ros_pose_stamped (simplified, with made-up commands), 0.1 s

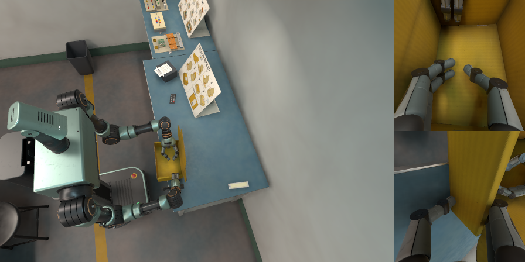R 473 -110 827, 17 61 -77, -1 79 62, 10, tips 0 -15 143, 12 13 144, -12 12 144. L 467 25 825, -1 -70 -71, -99 11 -9, 15, tips 0 17 146, 12 -15 147, -12 -16 147. Base. Camera 411 -397 2167, 18 38 -91, 96 -26 8
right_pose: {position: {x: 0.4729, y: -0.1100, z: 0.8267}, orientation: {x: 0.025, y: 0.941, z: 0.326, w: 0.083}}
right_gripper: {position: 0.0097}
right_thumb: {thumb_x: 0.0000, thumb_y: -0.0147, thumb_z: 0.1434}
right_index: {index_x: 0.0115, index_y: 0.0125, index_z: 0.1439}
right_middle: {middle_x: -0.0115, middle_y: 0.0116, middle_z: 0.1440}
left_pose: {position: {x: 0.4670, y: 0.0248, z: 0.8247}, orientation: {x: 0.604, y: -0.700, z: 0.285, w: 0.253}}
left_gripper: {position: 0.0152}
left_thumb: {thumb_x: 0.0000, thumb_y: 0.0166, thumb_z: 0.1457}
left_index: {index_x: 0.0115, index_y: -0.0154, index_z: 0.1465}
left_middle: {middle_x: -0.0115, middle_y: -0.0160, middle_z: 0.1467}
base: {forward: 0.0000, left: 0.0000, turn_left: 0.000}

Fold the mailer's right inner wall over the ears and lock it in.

right_pose: {position: {x: 0.4737, y: -0.1086, z: 0.8275}, orientation: {x: 0.030, y: 0.947, z: 0.309, w: 0.080}}
right_gripper: {position: 0.0005}
right_thumb: {thumb_x: 0.0000, thumb_y: 0.0060, thumb_z: 0.1339}
right_index: {index_x: 0.0115, index_y: 0.0037, index_z: 0.1411}
right_middle: {middle_x: -0.0115, middle_y: -0.0004, middle_z: 0.1400}
left_pose: {position: {x: 0.4661, y: 0.0257, z: 0.8180}, orientation: {x: 0.608, y: -0.699, z: 0.279, w: 0.254}}
left_gripper: {position: 0.0211}
left_thumb: {thumb_x: 0.0000, thumb_y: 0.0159, thumb_z: 0.1458}
left_index: {index_x: 0.0115, index_y: -0.0155, index_z: 0.1465}
left_middle: {middle_x: -0.0115, middle_y: -0.0277, middle_z: 0.1498}
base: {forward: -0.0001, left: 0.0000, turn_left: -0.001}
